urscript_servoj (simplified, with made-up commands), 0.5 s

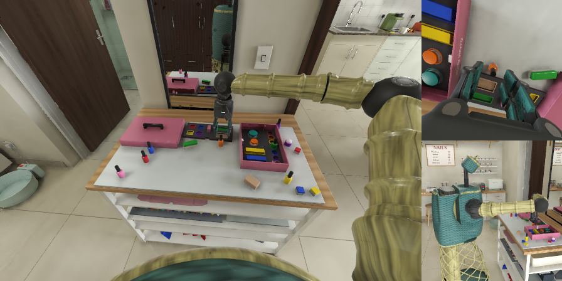R joints 103 41 77 103 99 84 -106, 740 -139 114, -1 0 -100, 22 98 0, 46. Torso joints 583. Base. Head -7 43. Camera 133 -11 617, 73 -9 -68, -12 -99 0
servoj([1.7933, 0.7189, 1.3454, 1.8064, 1.7202, 1.4601, -1.8585])
rq_move(151)
set_torso([0.583])
set_base([0.000, 0.000, 0.0000])
set_head([-0.1190, 0.7453])

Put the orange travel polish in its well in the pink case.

servoj([1.7726, 0.7091, 1.3306, 1.8047, 1.7000, 1.4334, -1.8507])
set_base([0.000, 0.000, 0.0002])
